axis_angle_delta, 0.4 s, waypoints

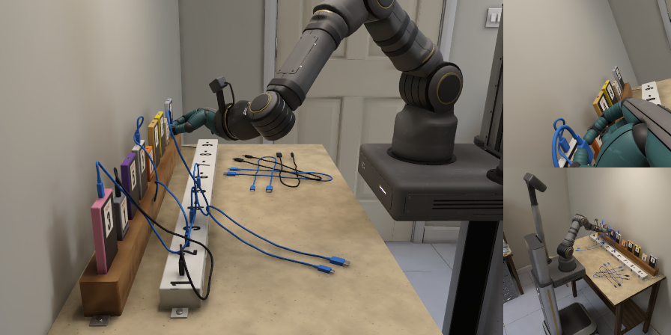R 604 150 1023, 94 0 -33, 0 -100 0, 2, tips 16 29 90, 16 49 91, 6 38 52. Base. Camera 481 1005 1243, -3 -94 -33, -100 3 1

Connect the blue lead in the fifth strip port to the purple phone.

position: 0.0 -0.3 0.1; rotation: 0.03 -0.90 -0.44 0.1; gripper: 0.0; thumb: -0.1 0.5 -0.2; index: 0.1 -0.4 -0.2; middle: 0.0 0.0 0.0
base: 0.8 2.1 -0.1
